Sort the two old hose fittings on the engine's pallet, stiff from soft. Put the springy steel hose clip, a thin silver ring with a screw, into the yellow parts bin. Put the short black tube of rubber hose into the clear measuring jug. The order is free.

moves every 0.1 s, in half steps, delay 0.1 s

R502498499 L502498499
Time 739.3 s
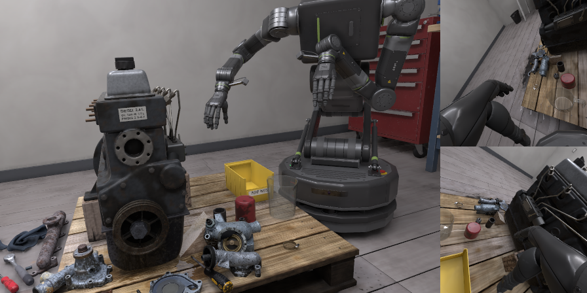C514 R497552558500600500458500409096t515488623i521606624m504606625r487607622l472604602e532474648 L589529518500600500542500591096t515512623i521394624m504394625r487393622l472396602e659531548

R502502499 L500502500e497508477
R503510501e504512498 L500512500e491524440
R501522502502500499500e507522497 L502524499502500499500e489536441
R500528500e508530494 L502530499e488540473
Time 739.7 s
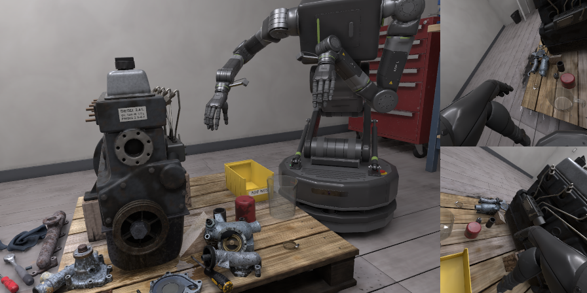C514 R498554558500600501458501409096t515488623i521606624m504606625r487607622l472604602e533476647 L589532518500600500542500591096t515512623i521394624m504394625r487393622l472396602e658535540

R500530500e508530494 L503536501504500498500e490542502
R500530500e508528494 L501544502505500498500e493544510
R502526499e508524494 L503548503507500497500e500540509
R501516497e507520497 L503540503505500498500e501532506
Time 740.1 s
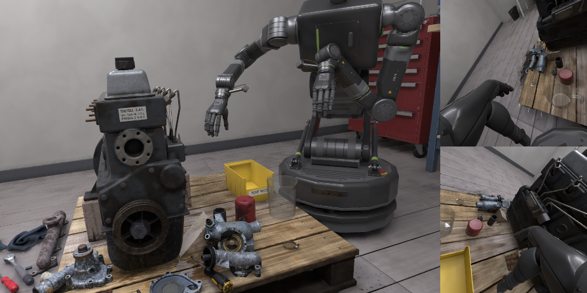C514 R497560558501600501458501409096t515488623i521606624m504606625r487607622l472604602e534481646 L589540519502600503542496591096t515512623i521394624m504394625r487393622l472396602e657541540

R501506497498500501500 L503524503504500498500e502520504
L501510502
hold
hold
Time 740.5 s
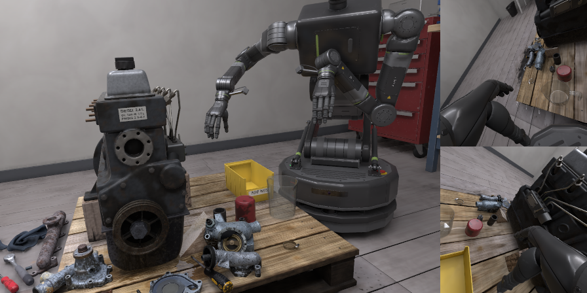C514 R497562558500600500458500409096t515488623i521606624m504606625r487607622l472604602e536483646 L589544519503600505542494591096t515512623i521394624m504394625r487393622l472396602e657546541

hold
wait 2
Ri499500500m500495500r500499500
Ri497500500m500471496r500482501l500495503
Ri495500500m501447477r501452490l503467506
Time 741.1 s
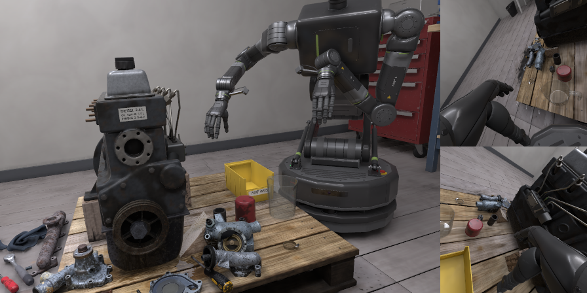C514 R497562558500600500458500409096t515488623i520606624m504602625r487605622l472604602e536483646 L589544519503600506542494591096t515512623i521394624m504394625r487393622l472396602e657546541

Rm502449460r502438461l507440489
Ri497500500m502470456r502458450l507444460
Rr501484463l502473455
Rr501498482l501495473
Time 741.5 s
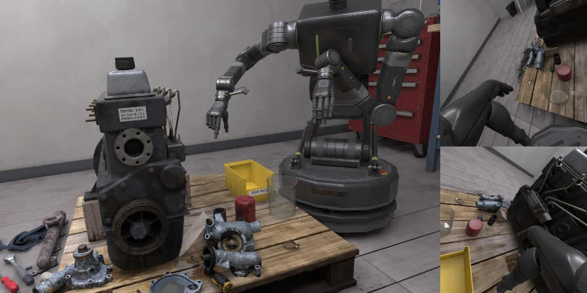C514 R497562558500600500458500409072t515488623i516605624m506544581r489540578l479538579e536484646 L589544519503600506542494591096t515512623i521394624m504394625r487393622l472396602e657546541

Rm500500497
R501498497t500502501i500494502m500500499r500500495l501500495 L501500497
R501506482501502502500t500507501i500488501 L501498482500496500500
R500516461502502504500t500512501i500486501 L501498462500492500500
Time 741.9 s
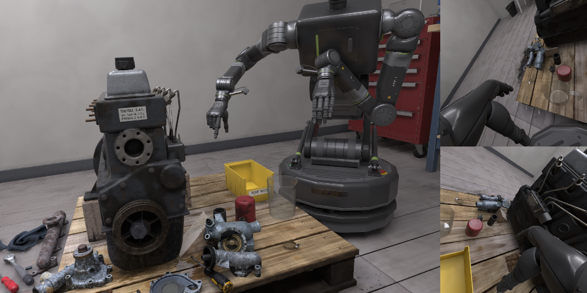C514 R497562558500600500458500409069t515489623i515602625m506544575r490540567l479539561e536484646 L589544519503600506542494591096t515512623i521394624m504394625r487393622l472396602e657546541

R496532432502506505500t500514501i500489500 L500498441500488500500
R493542411503506507500i500496500 L501498428500486500500e481504471
R494548398504508509500i500495500 L504498420500484500500e480504465
R494550393504508509500t500503498 L507498418501482502500e483504462
